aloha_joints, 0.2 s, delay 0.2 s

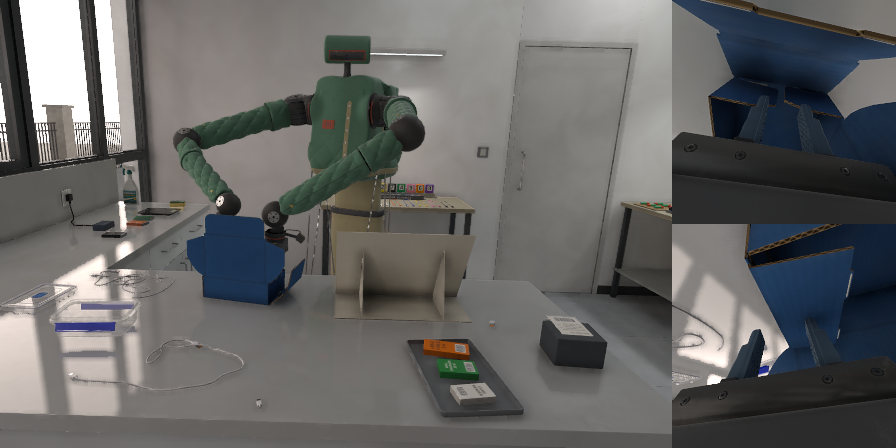R joints 72 39 -103 97 43 -55 70, 829 -152 103, 46 6 -88, -13 99 0, 50. L joints 83 24 -119 86 84 -58 -17, 794 69 79, 0 1 -100, 99 14 0, 36. Torso joints 908. Base. Camera 2006 824 590, -89 -40 -23, -41 91 2
[1.457, 0.422, -2.081, 1.504, 1.474, -1.009, -0.291, 0.33, 1.253, 0.688, -1.801, 1.701, 0.747, -0.957, 1.217, 0.46, 0.908, 0.000, 0.000, 0.000]

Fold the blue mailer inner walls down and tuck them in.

[1.445, 0.418, -2.084, 1.493, 1.476, -1.003, -0.299, 0.35, 1.210, 0.656, -1.814, 1.646, 0.707, -0.919, 1.239, 0.23, 0.907, 0.000, 0.000, 0.000]
